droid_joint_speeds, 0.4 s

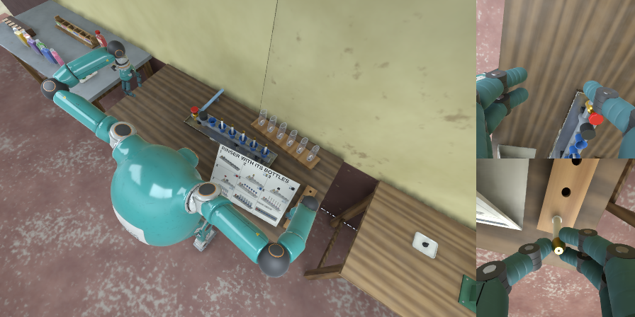R joints 85 126 -100 115 -78 63 -108, 253 -560 123, 0 0 -100, 35 -94 0, 6, tips 0 -12 146, 12 11 147, -12 11 147. L joints 87 122 -61 114 -64 97 32, 298 470 315, 0 0 -100, 97 24 0, 56, tips 0 37 145, 12 -36 147, -12 -36 147. Torso joints 469. Base. Camera -142 -476 1219, 41 26 -88, 58 -81 3

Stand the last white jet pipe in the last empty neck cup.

[0.08, 0.03, 0.31, -0.08, 0.13, 0.38, -0.02, 1.00, 0.000, 0.000, 0.000, 0.000, 0.000, 0.000, 0.000, 0.000, 0.000, 0.00, 0.00, 0.00, 0.00, 0.00, 0.00, 0.00, 0.55, 0.000, 0.000, 0.000, 0.000, 0.000, 0.000, 0.000, 0.000, 0.000, 0.000, 0.000, 0.000, 0.000]
